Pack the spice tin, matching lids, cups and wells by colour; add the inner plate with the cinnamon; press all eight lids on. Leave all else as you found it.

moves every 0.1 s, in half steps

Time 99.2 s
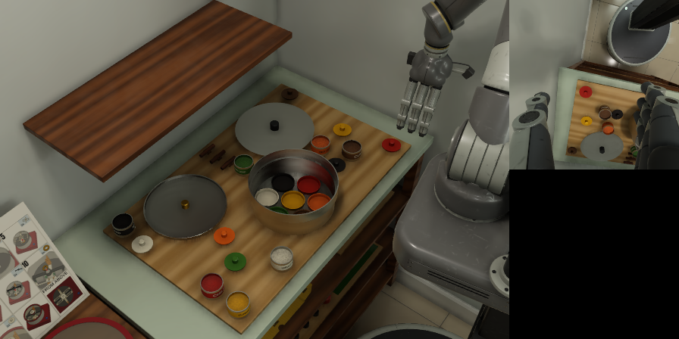C547 R605775561500600500450500414152t500408676i530590678m500590678r470590678e625630501

Re499516480
Re499516480
Re497518477
Re497520477
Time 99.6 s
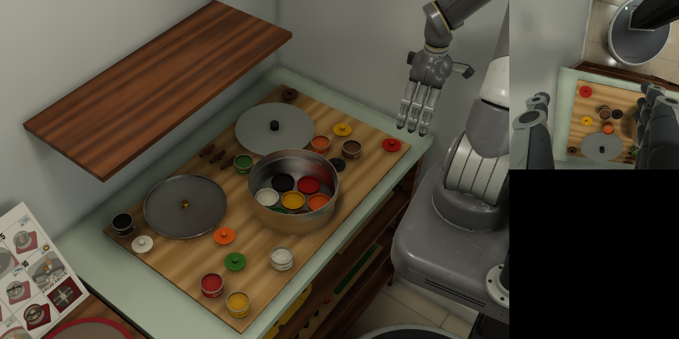C547 R605775561500600500450500414152t500408676i530590678m500590678r470590678e625634497

Re496522475
Re494522475
Re494524475
Re494524475
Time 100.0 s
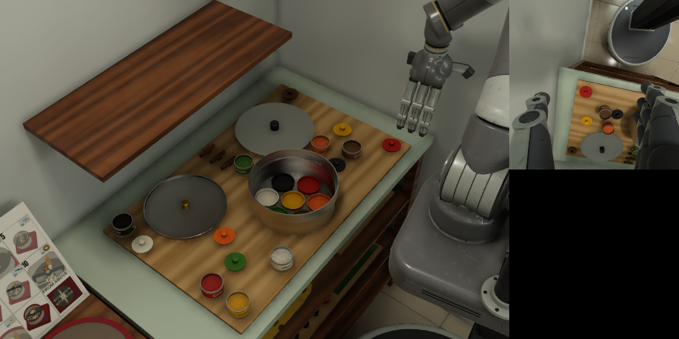C547 R605775561500600500450500413152t500408676i530590678m500590678r470590678e623639491

Re493524477
Re493524477
Re491526477
Re491528477
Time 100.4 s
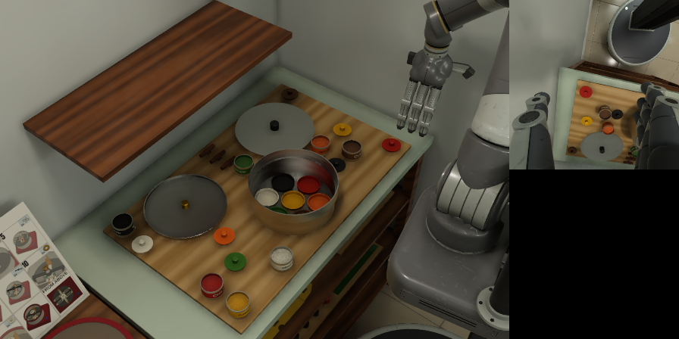C547 R605775561500600500450500414152t500408676i530590678m500590678r470590678e622645486

Re491528477
Re491528478
Re489528478
Re489530480
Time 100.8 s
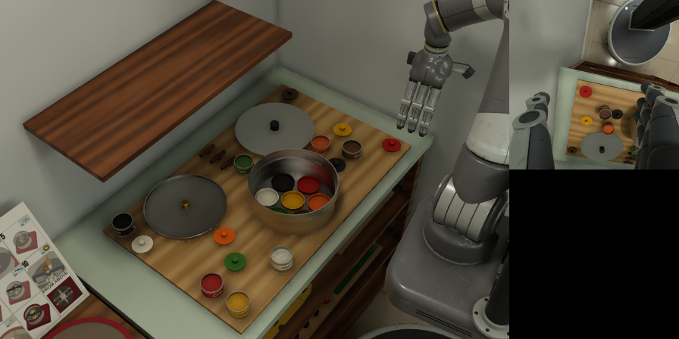C547 R605775561500600500450500414152t500408676i530590678m500590678r470590678e619651481

Re489530480
Re491530480
Re491530480
Re488532482
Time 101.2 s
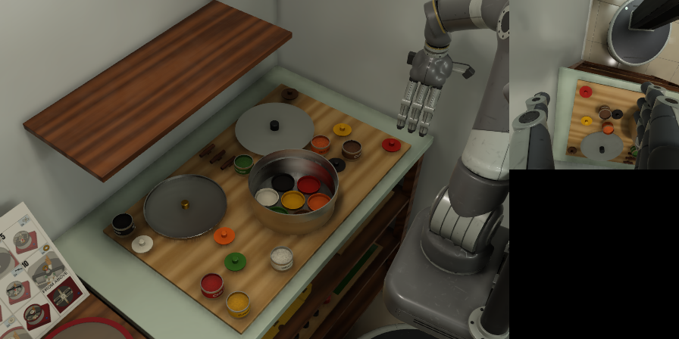C547 R605775561500600500450500414152t500408676i530590678m500590678r470590678e617657476

Re488532482
Re490532482
Re490532484
Re490532484
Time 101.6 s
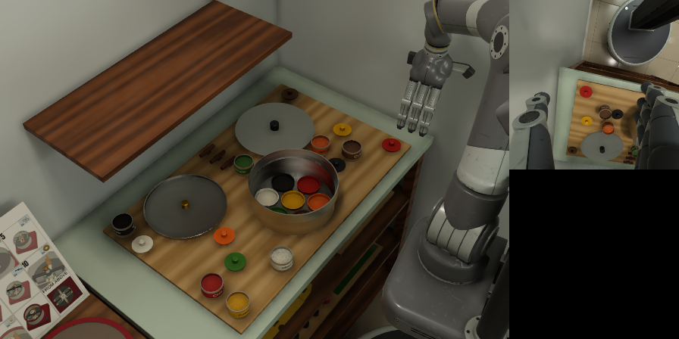C547 R605775561500600500450500414152t500408676i530590678m500590678r470590678e614665472

Re490534486
Re490534486
Re490534486
Re490534488
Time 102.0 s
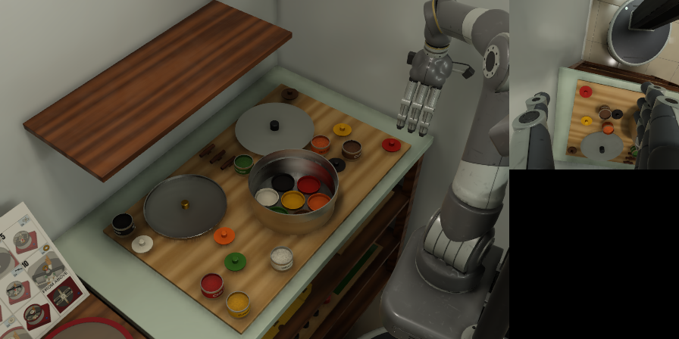C547 R605775561500600500450500414152t500408676i530590678m500590678r470590678e612672469

Re492534489
Re494536489
Re494538489
Re491538491
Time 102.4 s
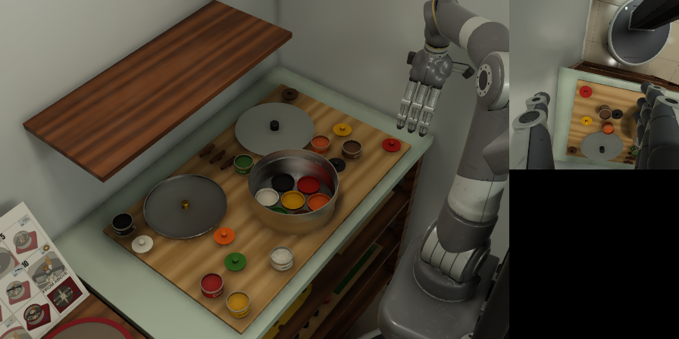C547 R605775561500600500450500414152t500408676i530590678m500590678r470590678e610680466

Re493534493
R498502500e497528495
R500502500e497524495
Re501522496
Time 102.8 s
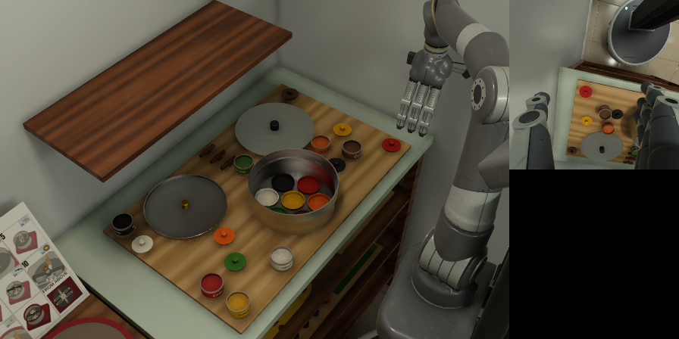C547 R605775561500600500450500414152t500408676i530590678m500590678r470590678e609687465

Re507522497
Re508520497
Re508518499
hold
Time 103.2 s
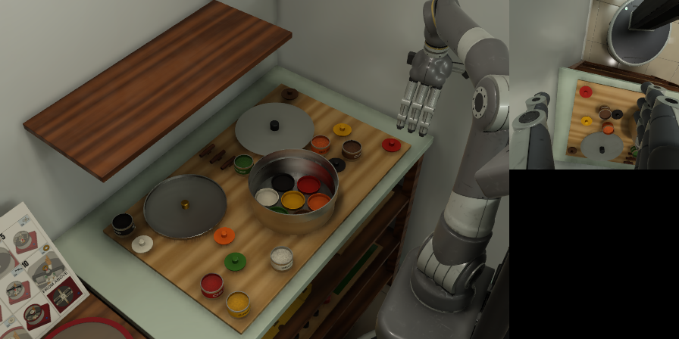C547 R605775561500600500450500414152t500408676i530590678m500590678r470590678e610691464

Re506512499
R500502500
Re506512499
hold
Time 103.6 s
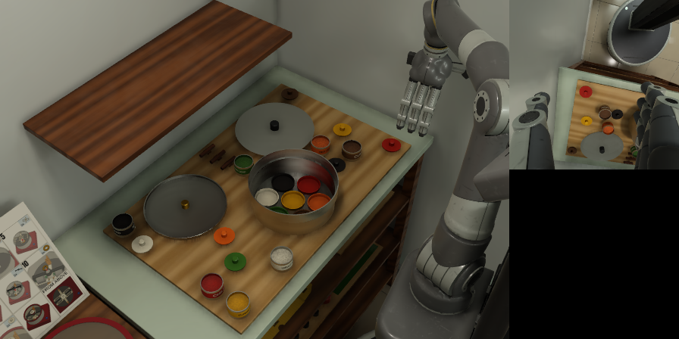C547 R605775561500600500450500414152t500408676i530590678m500590678r470590678e611693464

hold
hold
hold
Rt500496496i500501498m500501498r500501498
Rt500498498i500489503m500489503r500489503
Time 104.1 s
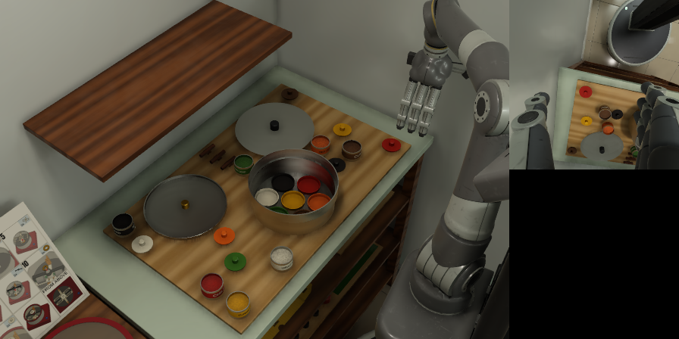C547 R605775561500600500450500414152t500407675i530590678m500590678r470590678e611694464

Rt500500499i500481506m500483505r500481506
Rt500505501i500481505m500481505r500481505
Rt500506502i500481504m500486503r500481504
Rt500506502i500481503m500490501r500481503
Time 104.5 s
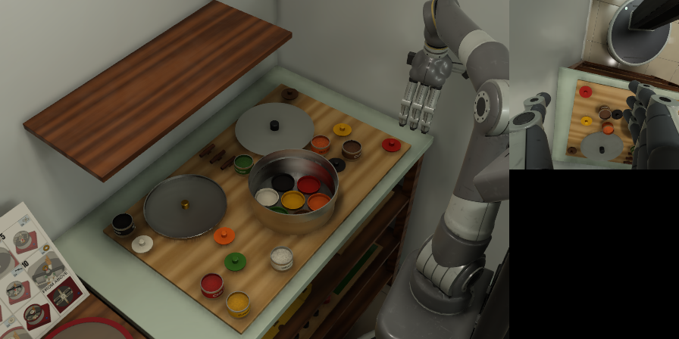C547 R605775561500600500450500414137t500410675i530568684m500570683r470568684e611694464

Rt500506502i500481502m500492500r500481502
Rt500506501i500481501m500493500r500481501
Rt500506501i500481500m500493500r500481500
Rt500507501i500481499m500493499r500481499
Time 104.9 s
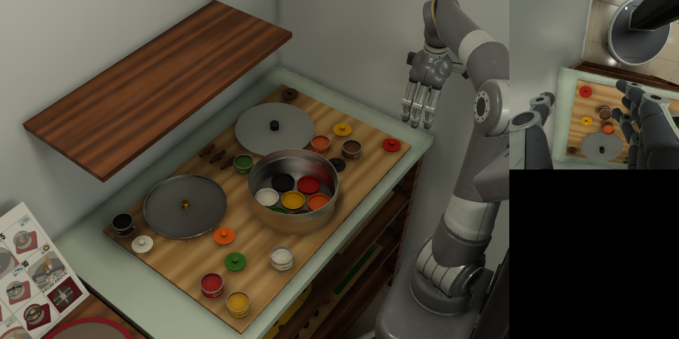C547 R605775561500600500450500414122t500417677i530545685m500562683r470545685e611694464

Rt500508501i500481498m500494499r500481498
Rt500509501i500482497m500494499r500482497
R498498500t500506500i500488498r500488498
R496492499t500506500i500489497m500496499r500489497
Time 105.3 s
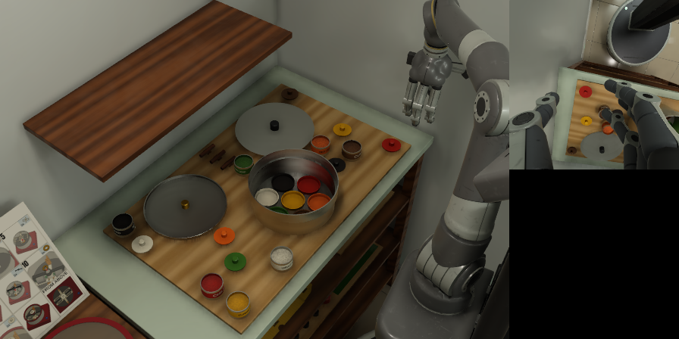C547 R604775561500600500450500414107t500425678i530526682m500555682r470526682e611694464

R492484497500502500500t500507500i500489497m500496499r500489497
R484484496498510498500t500507500i500489497r500489497
R474492496499518496500t500507500i500489497m500497499r500489497e483500504
R462500500497526495500t500507499i500489496m500497499r500489496e480500509
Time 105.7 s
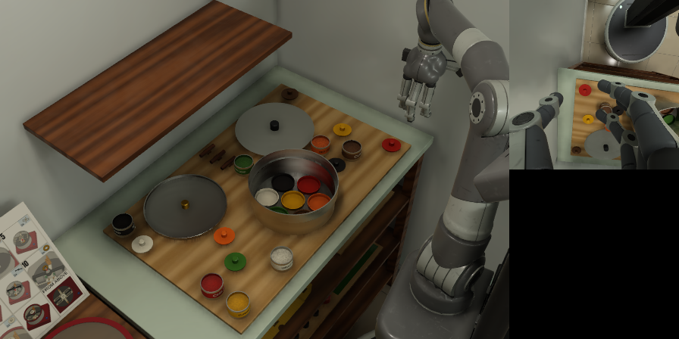C547 R600773561502600499441500419095t500432678i530513679m500551680r470513679e609693463

R451504501497534495500t500507499i500489496m500497499r500489496e482502516
R449508501497536495500t500507499i500489496m500497499r500489496e487504520
R450510499495536495500t500507499i500490495m500497499r500490495e495506523
R450510499495536495500t500506499i500491495m500497499r500490495
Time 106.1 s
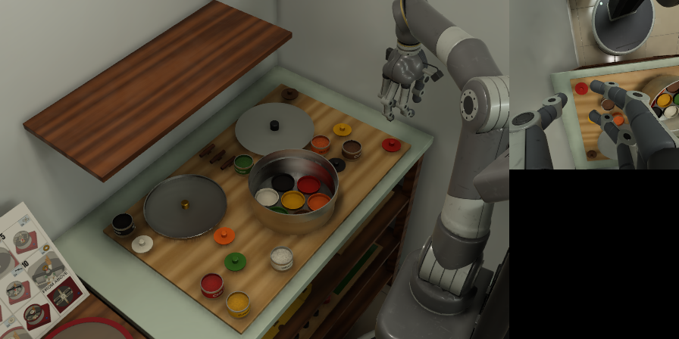C547 R589774561505600494421500439084t500440677i530500673m500547679r470500674e606694468

R449512501495536495500t500504499i500493496m500497499r500490495
R447512500494536497500i500495496r500490494
R449512501494536497500i500496497r500492495
R451510501494536497500i500497497r500494496
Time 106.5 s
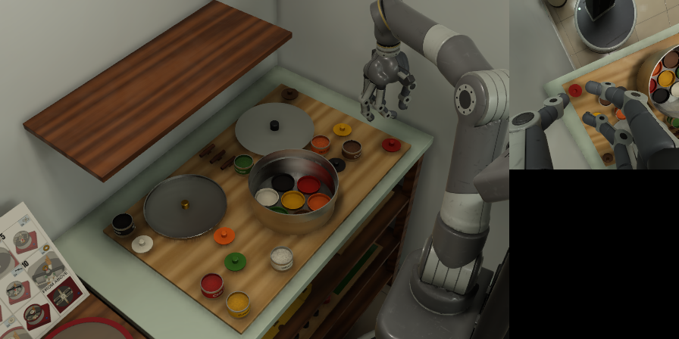C547 R577777561506599489407501463078t500443676i530494669m500545678r470489667e606696475

R449510501492536499500i500497497r500496496
R449512501492536499500i500498497
R452512499494536499500i500498497r500498497
R452512499494534499500i500498497r500498497
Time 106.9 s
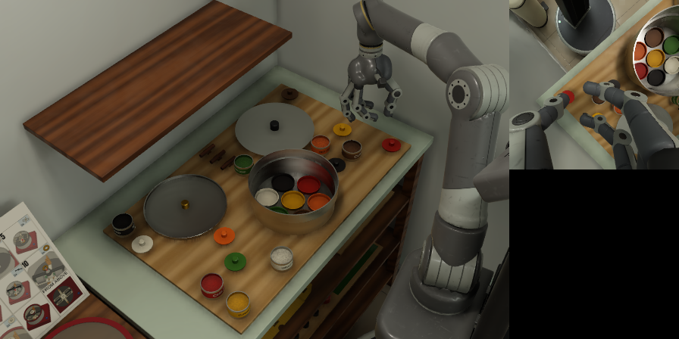C547 R567779561503598483401501487078t500443676i530491666m500545678r470486664e604699482

R452512499494534499500i500498497r500498497
R451512503494536501500i500498497r500498497
R450512499493536503500i500498497r500498497
R450510499494536501500i500498497r500498497
